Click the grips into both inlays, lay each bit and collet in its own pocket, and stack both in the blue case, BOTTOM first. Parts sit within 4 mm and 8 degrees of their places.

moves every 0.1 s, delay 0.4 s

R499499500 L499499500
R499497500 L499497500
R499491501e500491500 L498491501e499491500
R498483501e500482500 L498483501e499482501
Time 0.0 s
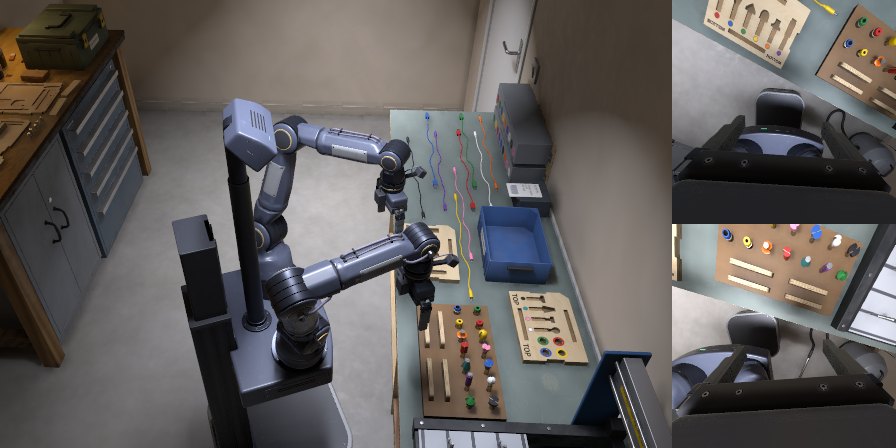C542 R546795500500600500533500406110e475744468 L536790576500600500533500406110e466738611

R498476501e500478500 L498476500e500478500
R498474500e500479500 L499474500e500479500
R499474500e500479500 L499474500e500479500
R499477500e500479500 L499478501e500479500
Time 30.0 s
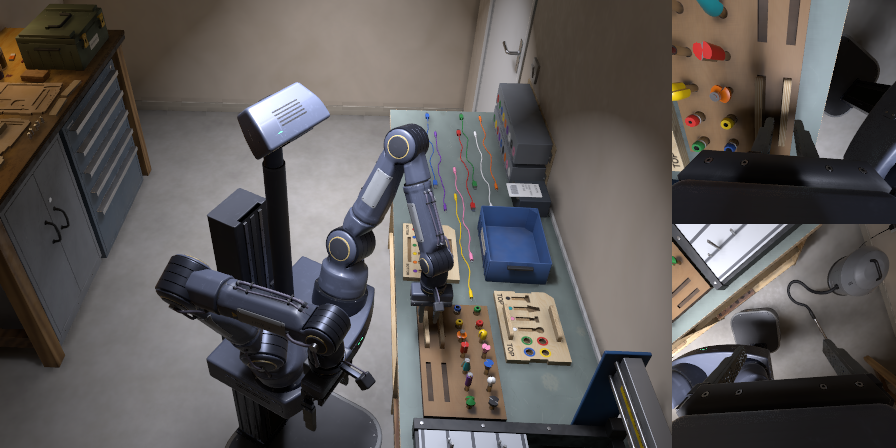C542 R495772419500600500448500415110e425721454 L563842531500600499400500505028e542720572

L499506500501501500500
L499512500
L499516500
L499517501
L499512501
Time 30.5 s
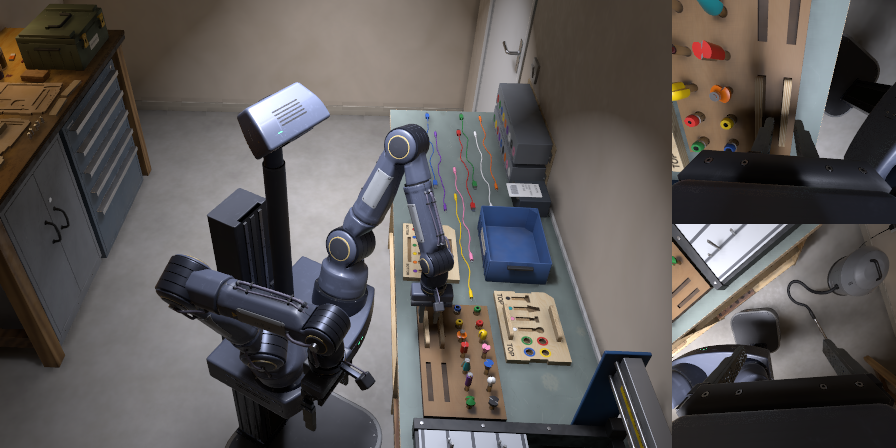C542 R495772419500600500448500415110e425721454 L563842531500600499400500506028e543720572

L499506501500500500472
hold
hold
hold
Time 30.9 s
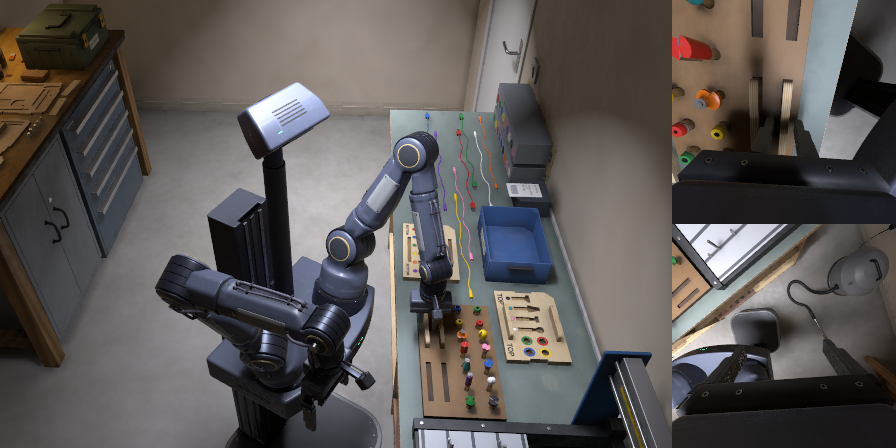C542 R495772419500600500448500415110e425721454 L563849530500600500400500506028e548722567

hold
hold
L499500501
hold
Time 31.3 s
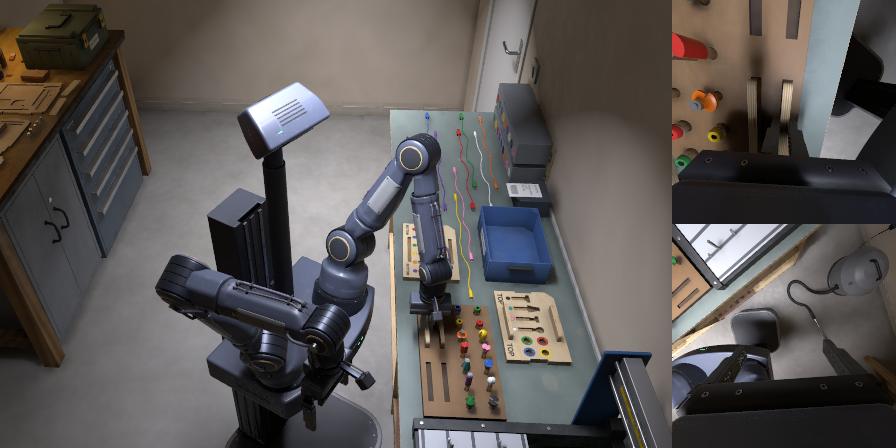C542 R495772419500600500448500415110e425721454 L563850530500600500400500506011e550723565

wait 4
L500501501
hold
hold
L500497501
L499492501
L499483501
L499476502
L501474506
L503476512
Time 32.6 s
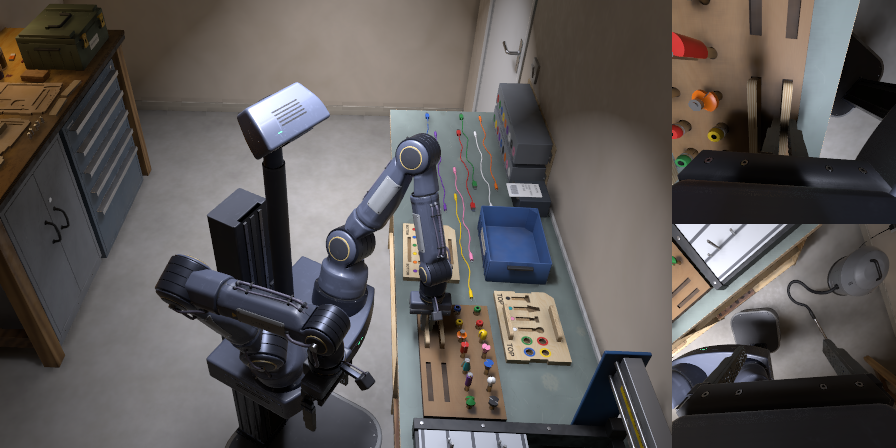C542 R495772419500600500448500415110e425721454 L563850531500600500400500506010e549723566

L508483522
L512492533
L516499546
L519503555
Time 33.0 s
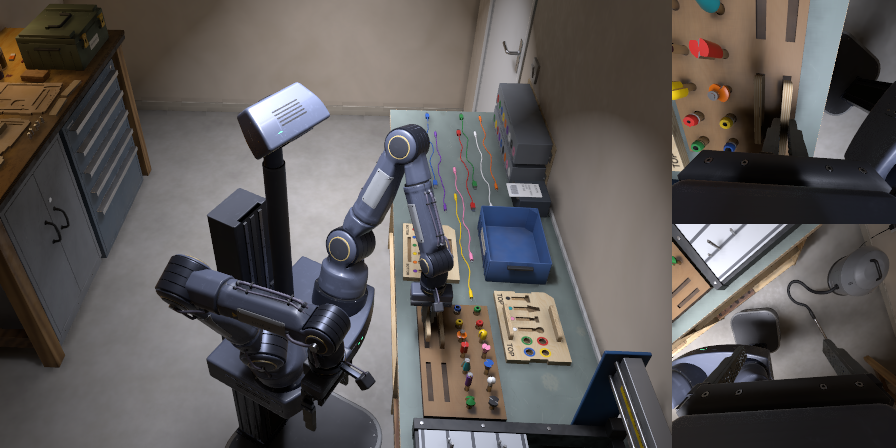C542 R495772419500600500448500415110e425721454 L563841532500600500400500506010e542720573

L521504561500500499500
L522504563
L521504563
L522505564
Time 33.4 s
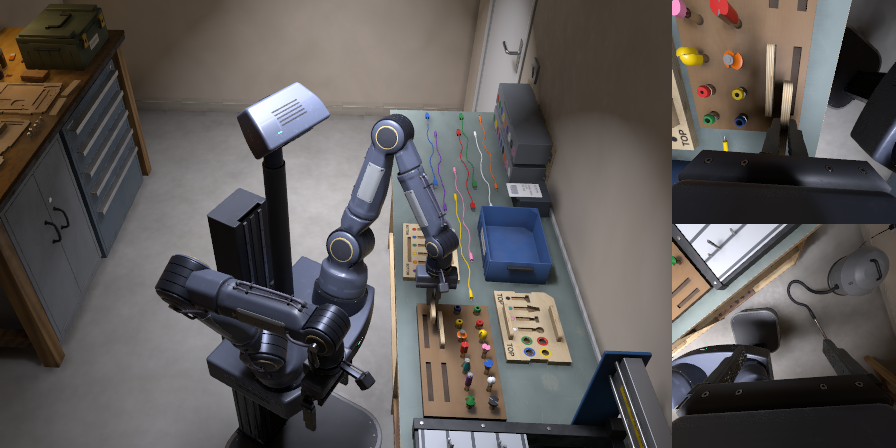C542 R495772419500600500448500415110e425721454 L568836545499600500400499506010e534718582

L522505562500501500500
L522505562
L521504559501501499500
L519504554
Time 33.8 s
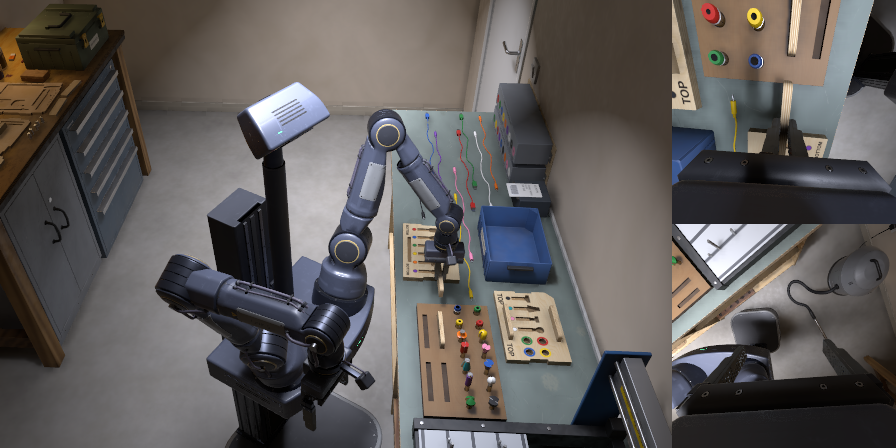C542 R495772419500600500448500415110e425721454 L578838572500600500400500506010e531718586

L515503544
L511503533
L506505519
L503506510
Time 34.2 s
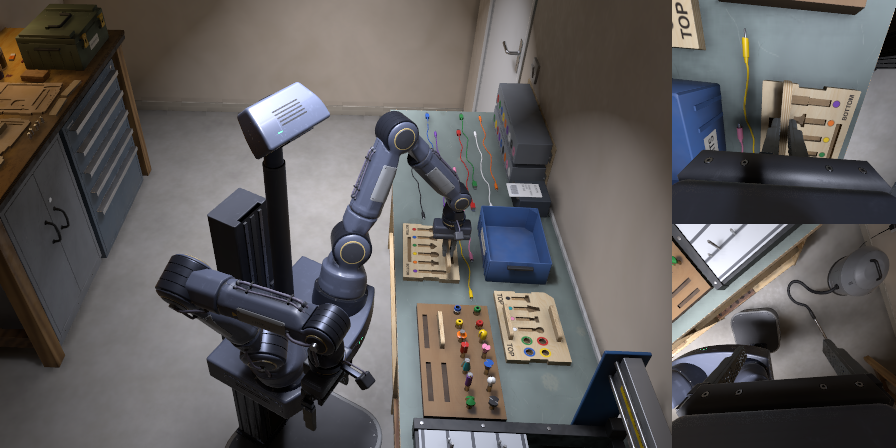C542 R495772419500600500448500415110e425721454 L587840599500600499400500507010e538722588

L501505504
L500503501
hold
hold
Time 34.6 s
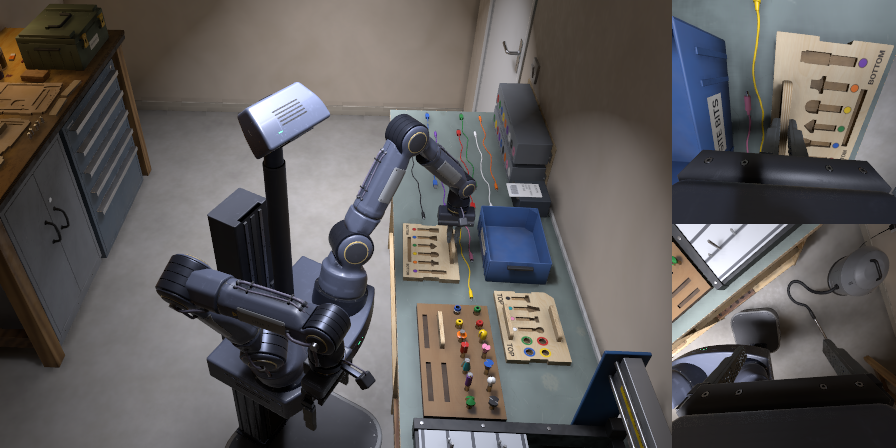C542 R495772419500600500448500415110e425721454 L592842614500600500400500507010e545726591

hold
hold
hold
hold
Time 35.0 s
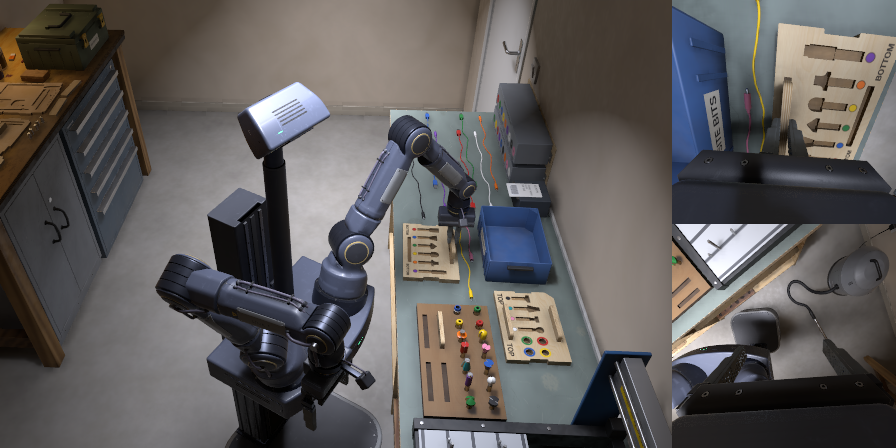C542 R495772419500600500448500415110e425721454 L593844615500600500400500507010e547727591

hold
L499499499
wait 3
L499503500502501500500
L499507500504501500500
L499510500
L499510500502500500500
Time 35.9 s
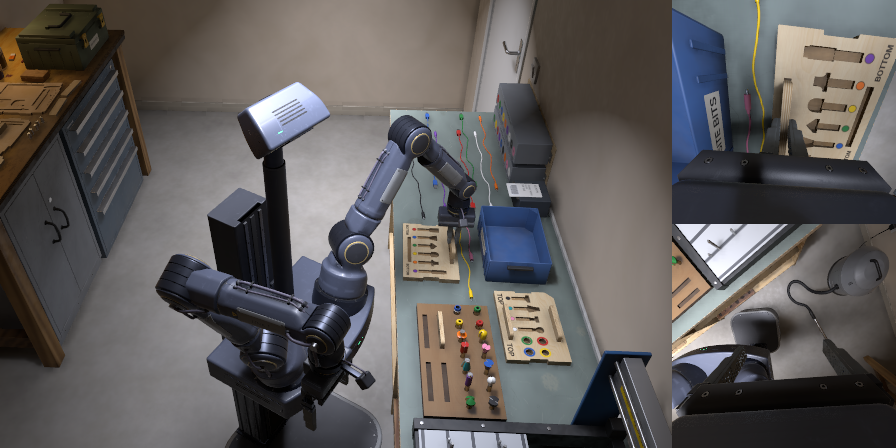C542 R495772419500600500448500415110e425721454 L593844615500600500400500507010e547727591

L499507500
L500504499
L499502498
L499501498499500500500
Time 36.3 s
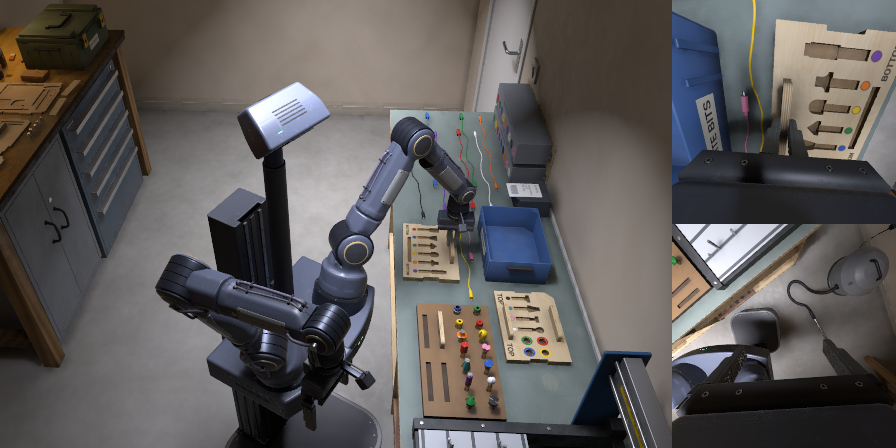C542 R495772419500600500448500415110e425721454 L593848615500600504400500508010e549728591

L499501499497500500500
L499503500496500500500
L499506500497500500500
L499507501
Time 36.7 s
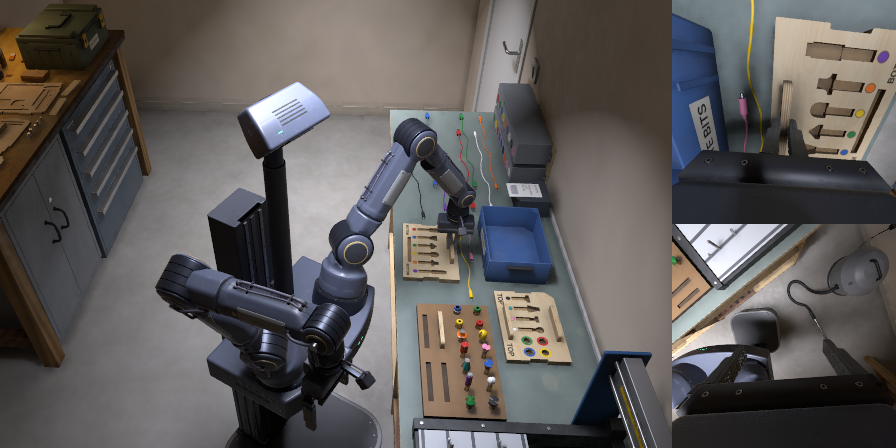C542 R495772419500600500448500415110e425721454 L593850615500600505400500508010e550729591

L499508501499500500500
L499510500
hold
hold
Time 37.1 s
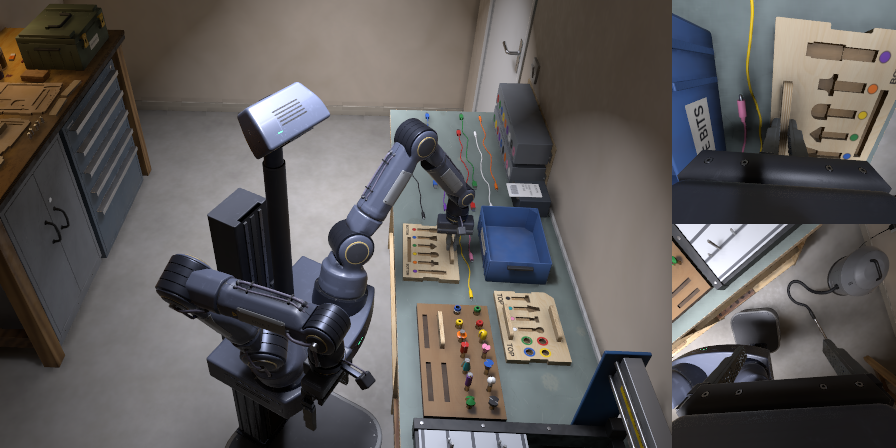C542 R495772419500600500448500415110e425721454 L593851615500600500400500508010e551730592

L499506500
L499502500
L499501500
hold
hold
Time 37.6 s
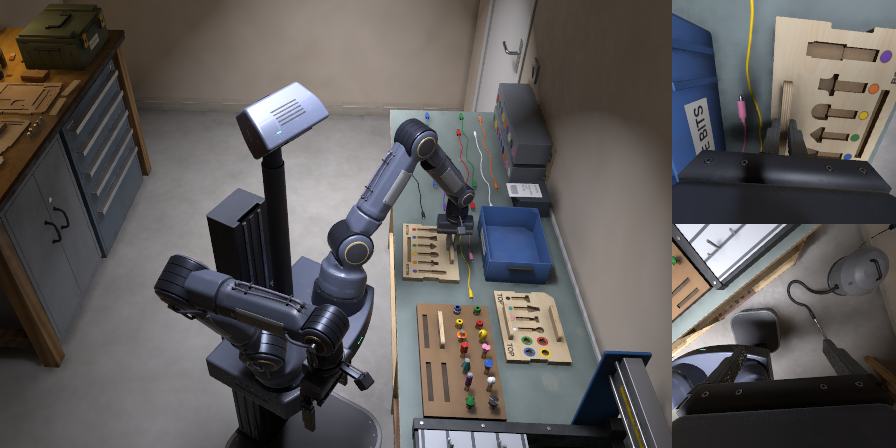C542 R494773419500600500448500415110e425721454 L593852615500600500400500508010e552730593

L499499500500500500500
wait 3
L499499500500500500514
hold
hold
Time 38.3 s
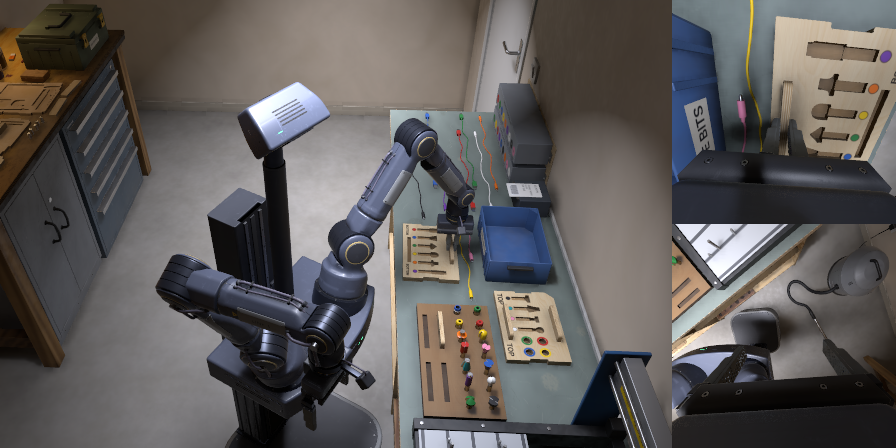C542 R495772419500600500448500415110e425721454 L593852615500600500400500509010e551730593

hold
hold
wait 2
L500497500
L500494500500500500504
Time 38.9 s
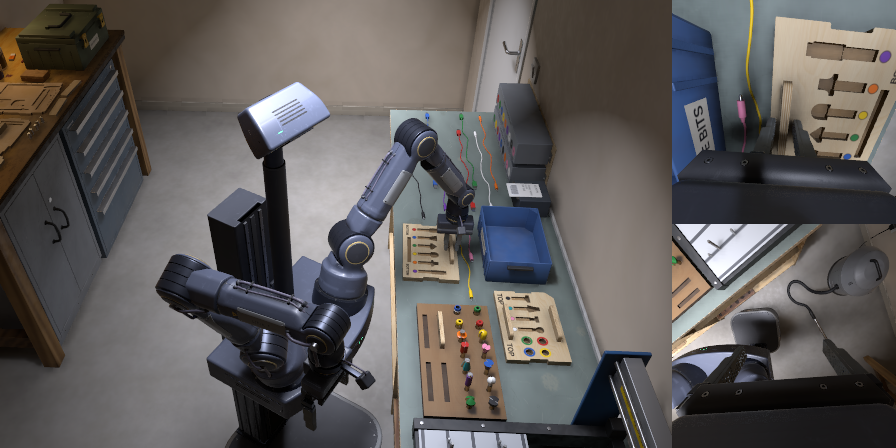C542 R495772419500600500448500415110e425721454 L593851615500600500400500509024e551730593

L498488496
L496483491
L494483480
L492488469
L490493456
L487495448500499501500
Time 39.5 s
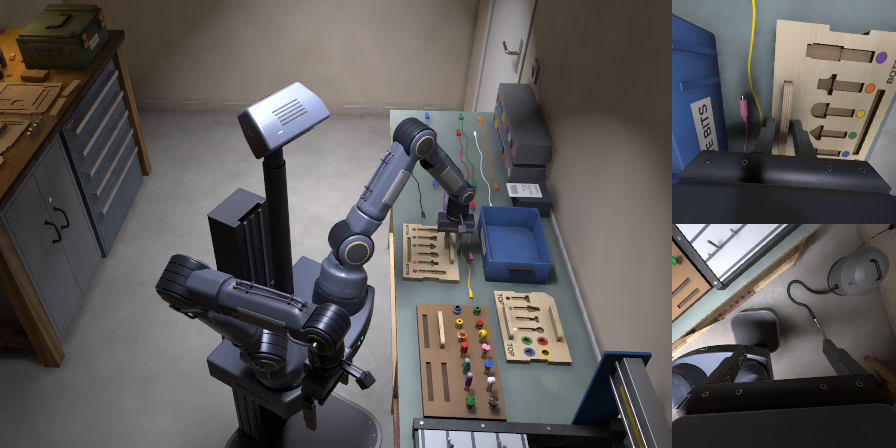C542 R495772419500600500448500415110e425721454 L593849614500600500400500508027e549729592

L485496441
L485496439
L485496437
L485495437499499500500
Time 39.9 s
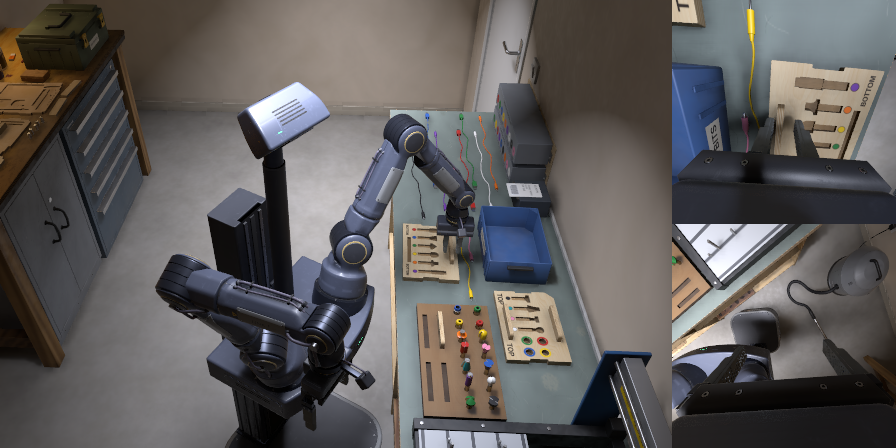C542 R495772419500600500448500415110e425721454 L590844601500600500400500509028e543724588

L484496436
L484496439500499500500
L485496440
L486496445499499500500
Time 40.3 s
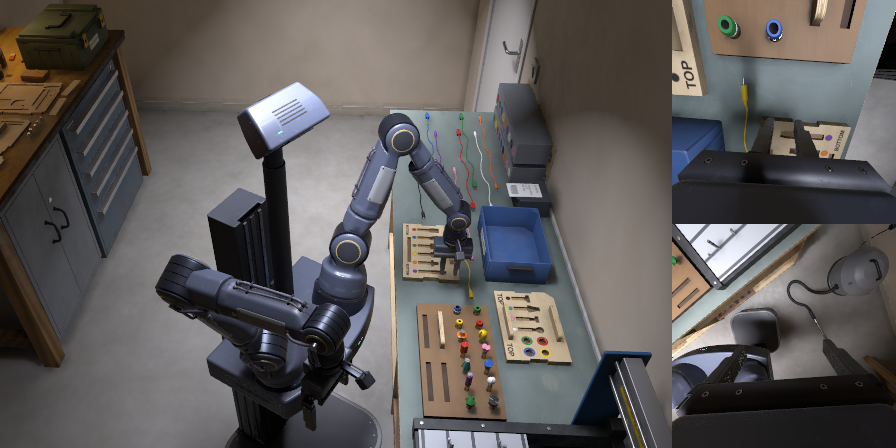C542 R495772419500600500448500415110e425721454 L584842574500600500400500508028e538720584

L489497455
L491499464
L494502478
L497504489
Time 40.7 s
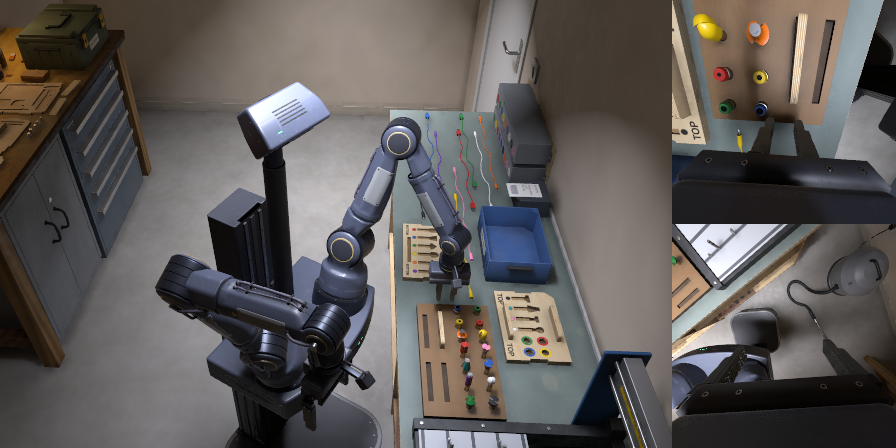C542 R495772419500600500448500415110e425721454 L577840547500600501400500507028e540720577

L499505495
L499504499
hold
hold
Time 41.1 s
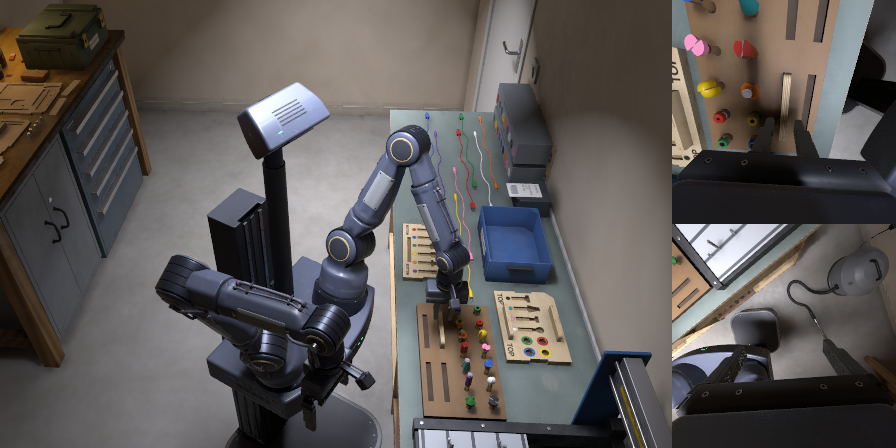C542 R495772419500600500448500415110e425721454 L574840531500600500400500506028e544720570

hold
hold
hold
hold
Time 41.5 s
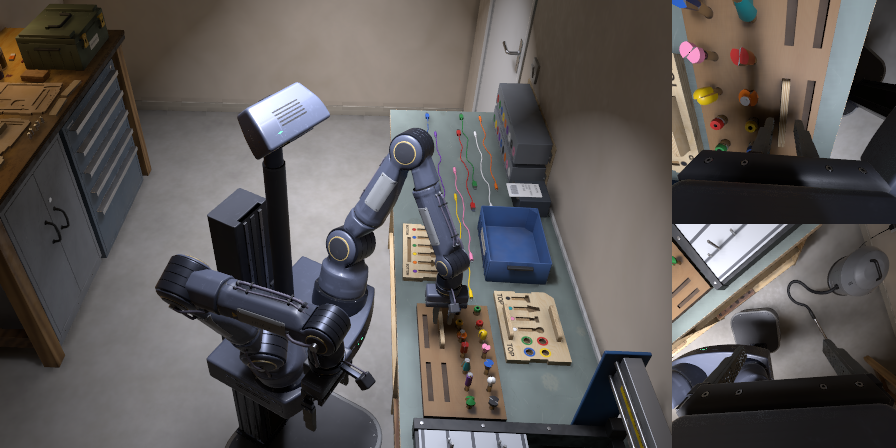C542 R495772419500600500448500415110e425721454 L573842530500600500400500506028e546721569

hold
hold
L500500501
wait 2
L499506501500499500500
L500513502
L500516502
L499517501
L499512501
L499506501500500500472
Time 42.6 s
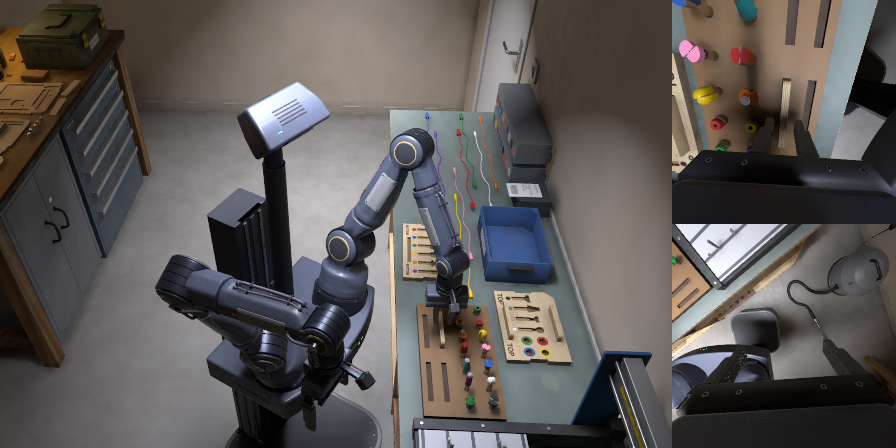C542 R495772419500600500448500415110e425721454 L574843530500600500400500506028e546721568

hold
L499500501
hold
hold
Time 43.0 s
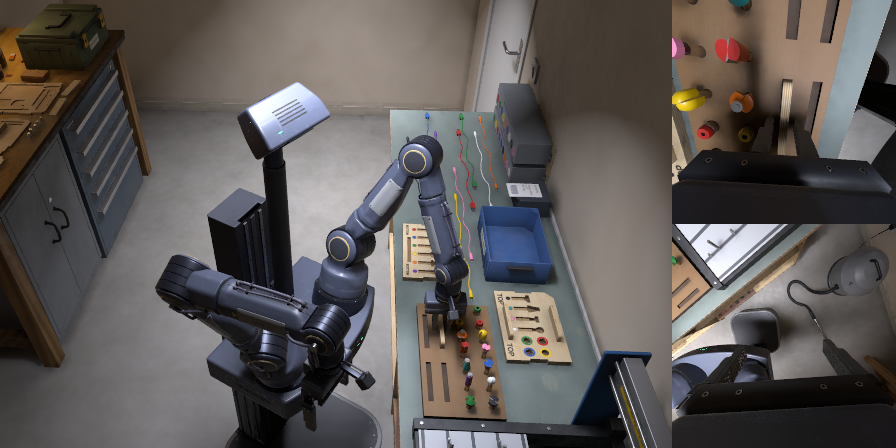C542 R495772419500600500448500415110e425721454 L574850530500600500400500506028e551724564

hold
hold
hold
hold
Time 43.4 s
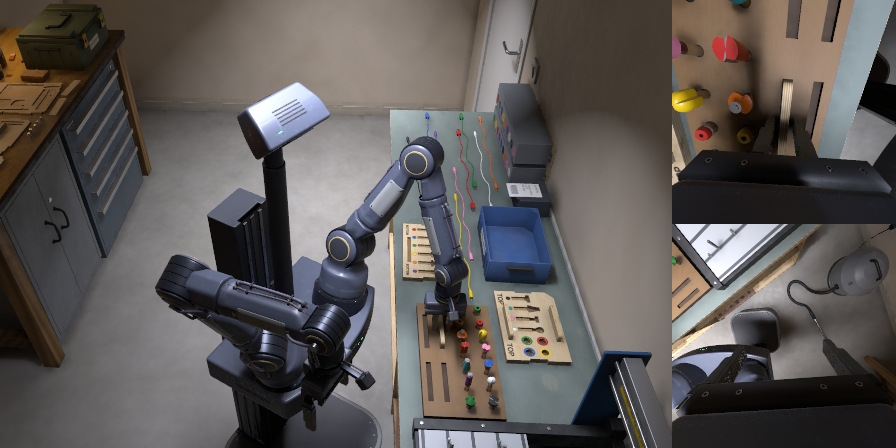C542 R495772419500600500448500415110e425721454 L574850530500600500400500506019e552724563

hold
L500496500
L500492501
L499489501
L499488501
L498491506
L497495514
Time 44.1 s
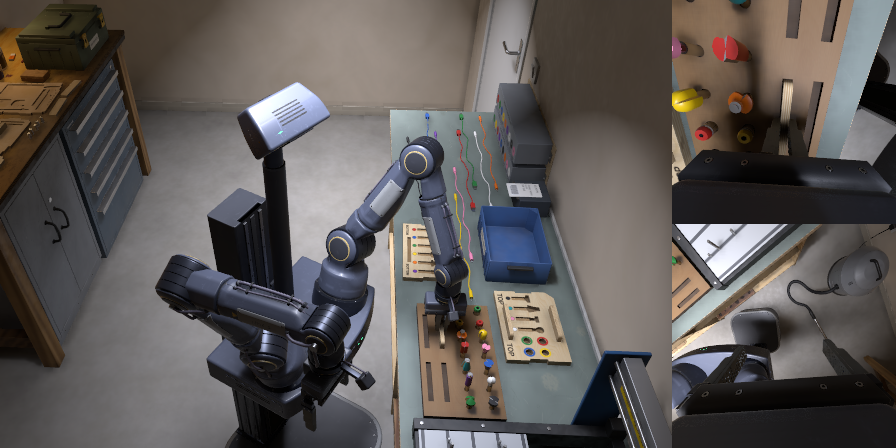C542 R495772419500600500448500415110e425721454 L574850530500600500400500506010e551724564

L495497527
L493497539
L491497552
L490496561501501500500
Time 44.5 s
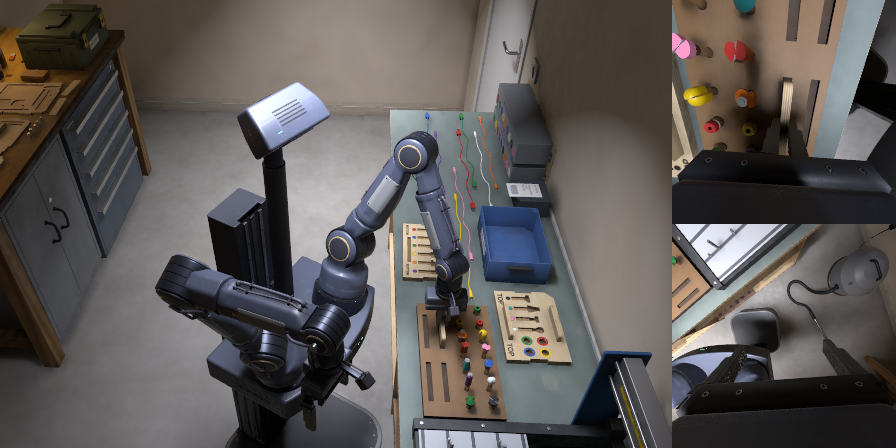C542 R495772419500600500448500415110e425721454 L574845531500600500400500506010e548722567

L489496566
L488496566
L488496566
L489496566501501500500
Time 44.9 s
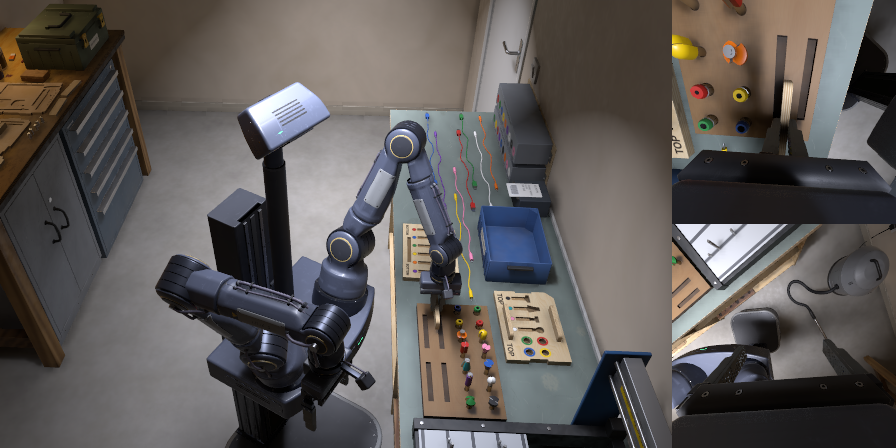C542 R495772419500600500448500415110e425721454 L571844547500600499400500506010e541720577

L490496565
L490496561
L491497556
L492497554500501500500
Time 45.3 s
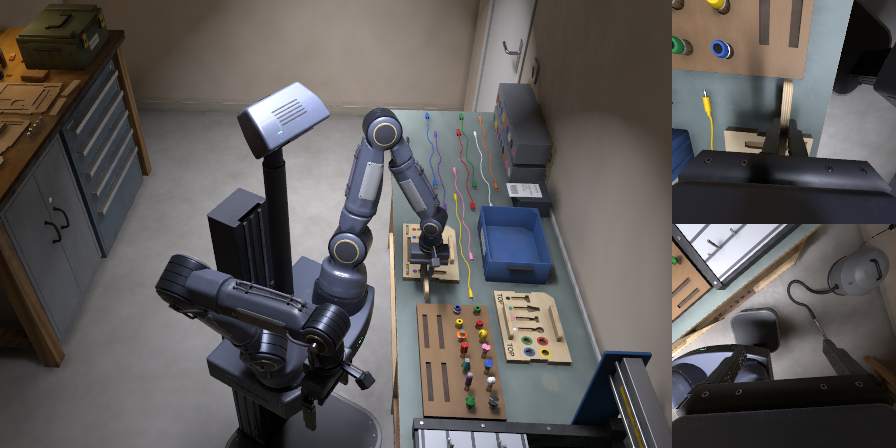C542 R495772419500600500448500415110e425721454 L566843575500600500400500506010e526718587

L493498543
L495499533
L497502521
L498505511501500500500
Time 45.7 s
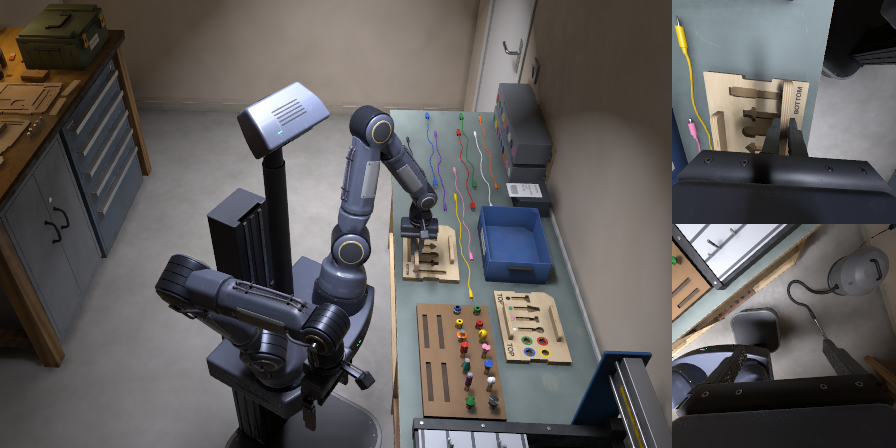C542 R494772419500600500448500415110e425721454 L561841602500600500400500507010e521717588

L499505504
L499503501
hold
hold
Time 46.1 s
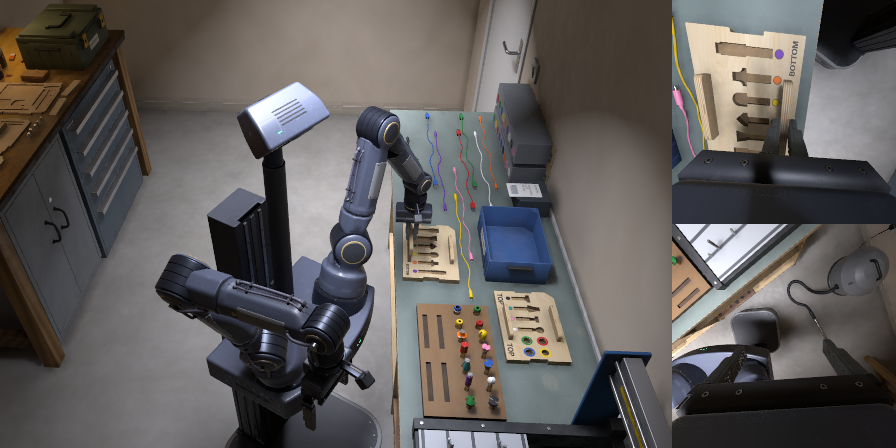C542 R495772419500600500448500415110e425721454 L559841617500600500400500508010e526718588

L500500500
hold
hold
hold
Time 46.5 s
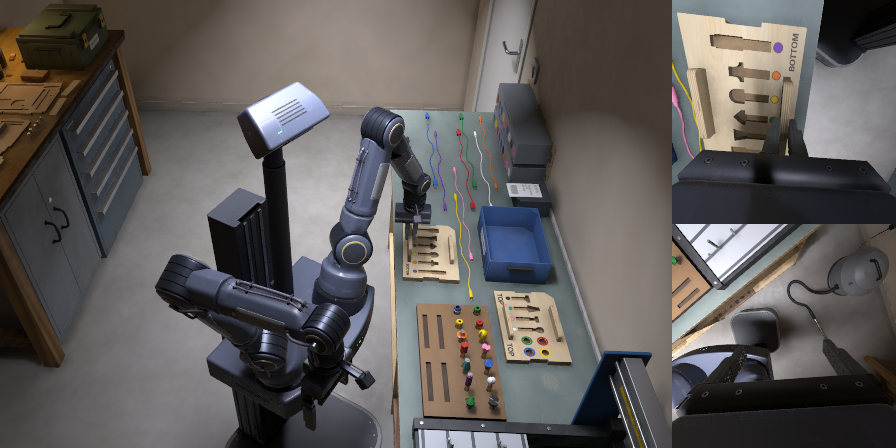C542 R495772419500600500448500415110e425721454 L559843618500600501400500508010e528718588

L500505500502500500500
L500510500504501499500
L500513500
L500513500502500500500
L499510500501500500500
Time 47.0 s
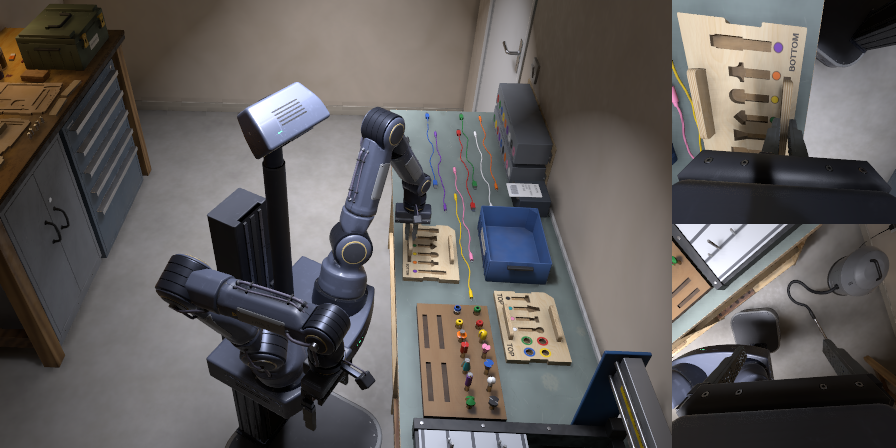C542 R495772419500600500448500415110e425721454 L559843618500600501400500508010e529718588

L499505499
L499502498
L500501498499500500500
L500502499497500500500
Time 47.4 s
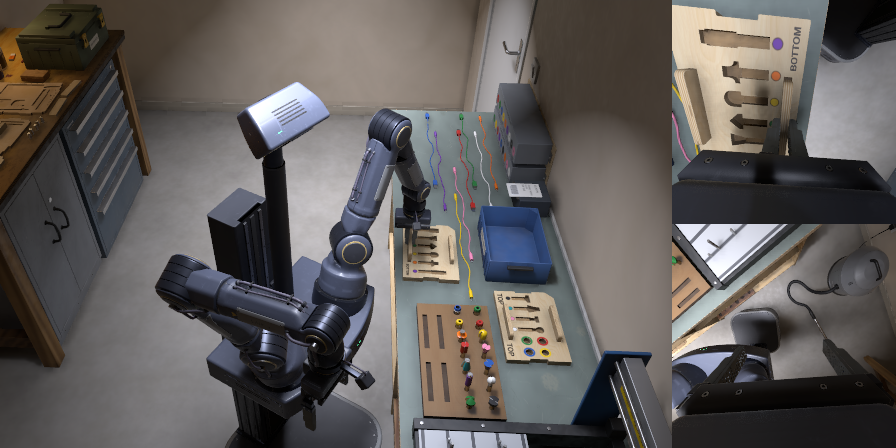C542 R495772419500600500448500415110e425721454 L559848618500600505400500509010e534720589

L500504500496500500500
L500506500497500500500
L499507501498500500500
L499508501
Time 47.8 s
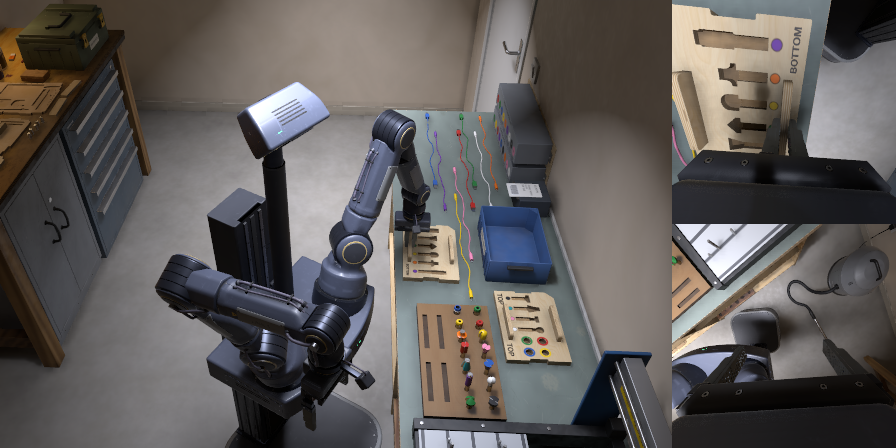C542 R495772419500600500448500415110e425721454 L559850617500600504400500509010e536721589

L499511500
hold
hold
L499504500
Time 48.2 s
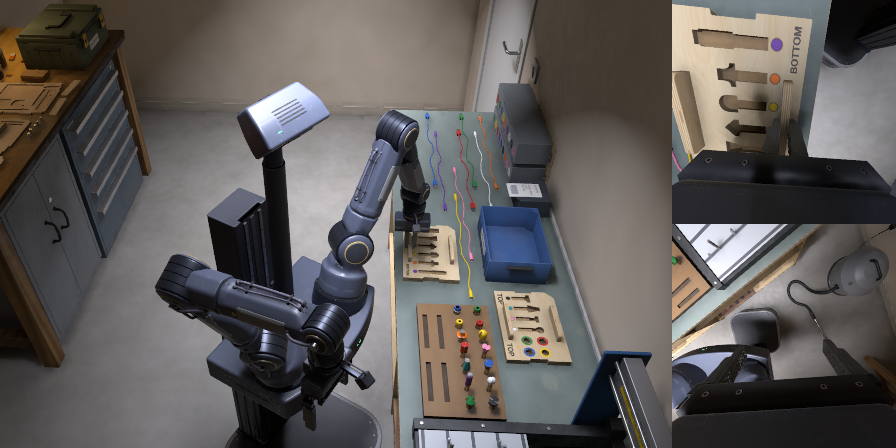C542 R494772419500600500448500415110e425721454 L559852617500600500400500509010e539723591

L499500500
L499499500
hold
hold
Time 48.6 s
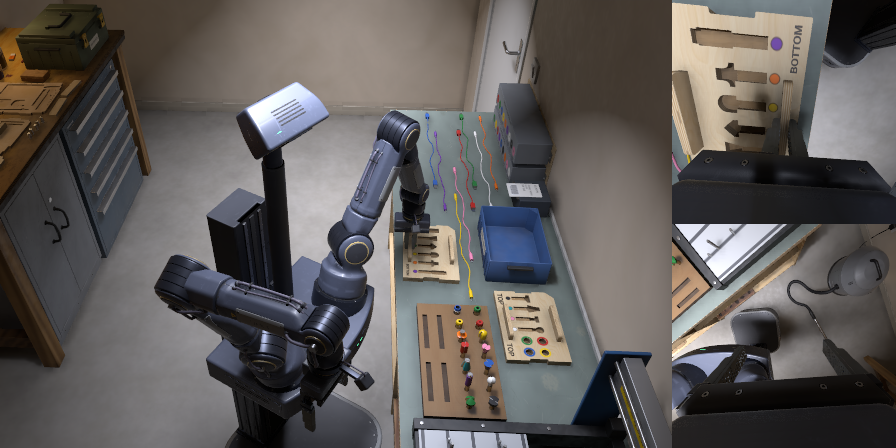C542 R494773419500600500448500415110e425721454 L559852617501600500400501509010e539723591

hold
hold
L499499500500500500514
hold
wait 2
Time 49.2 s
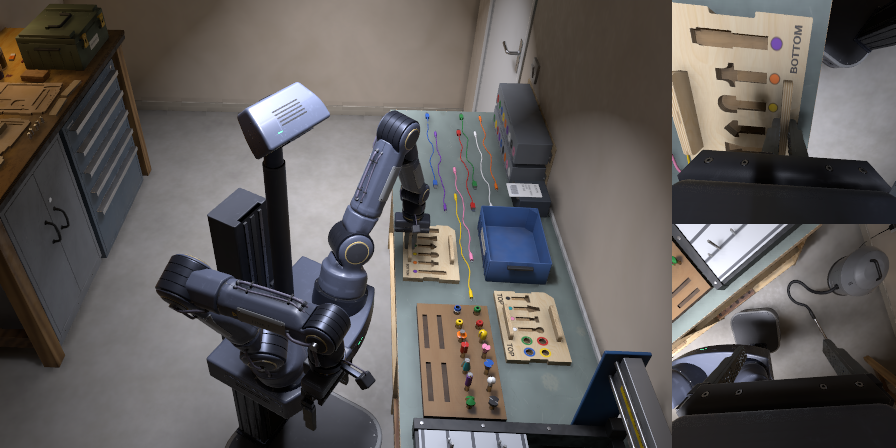C542 R495772419500600500448500415110e425721454 L559852617500600500400500509010e539723591

hold
hold
L500497500
L500494500
L501487498500500500510
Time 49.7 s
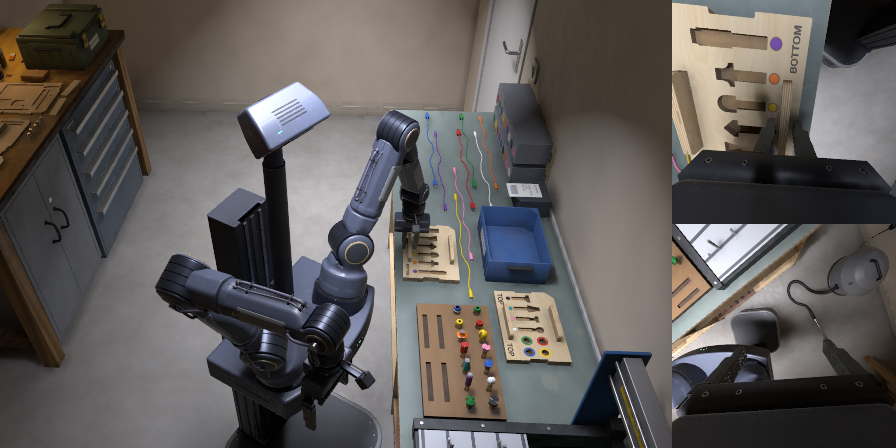C542 R495772419500600500448500415110e425721454 L559852617500600500400500509024e539723591

L502479495
L504475488
L506475481
L510479472
L514487465
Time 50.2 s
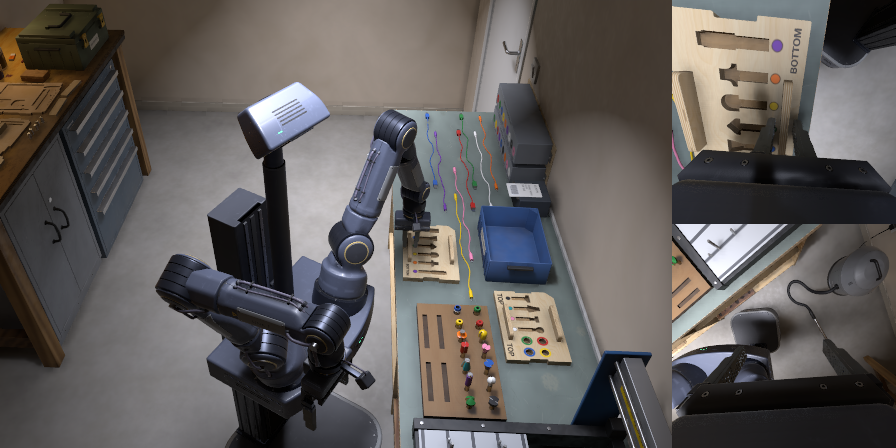C542 R495772419500600500448500415110e425721454 L559849617500600500400500509024e536721590

L518494458
L519499453500499500500
L521502448
L522502445499499500500
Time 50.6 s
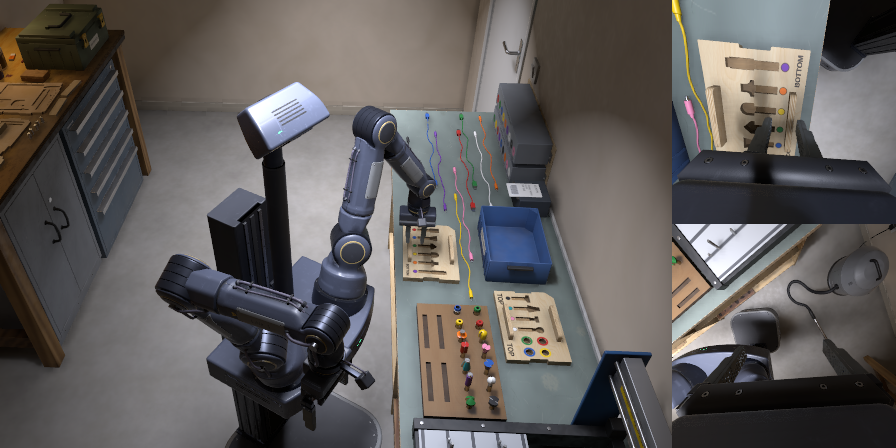C542 R494772419500600500448500415110e425721454 L562839609500600500400500509034e522717588

L523502443499498500500
L523502444
L523502445
L521501449
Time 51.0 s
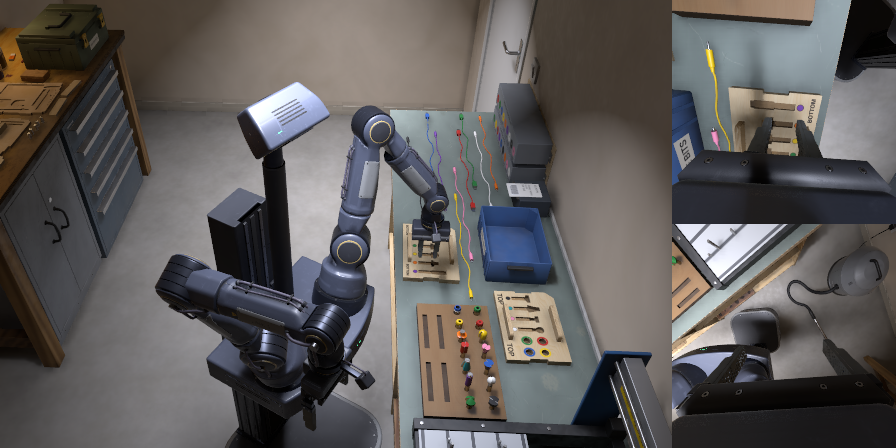C542 R495772419500600500448500415110e425721454 L571838589500600501400500508034e523717588

L517501457499499500500e523505479
L513501466
L509503477
L504505488
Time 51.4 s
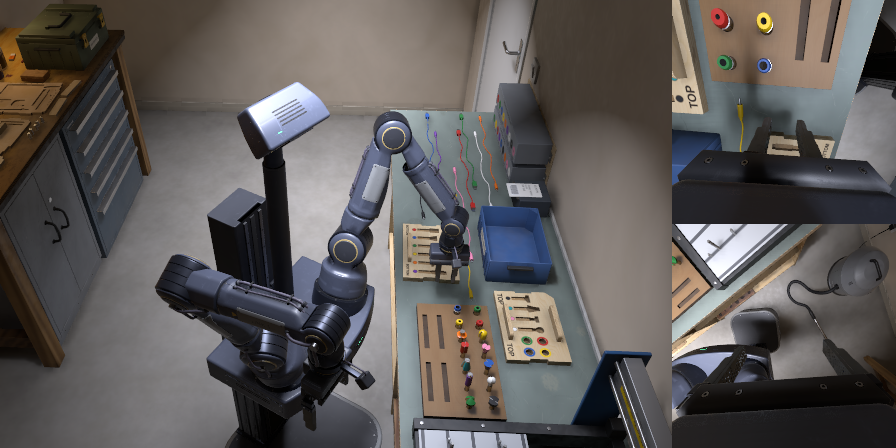C542 R495772419500600500448500415110e425721454 L581839565500600501400500507034e536719583

L502505495
L500504499
L499502501
L499501501
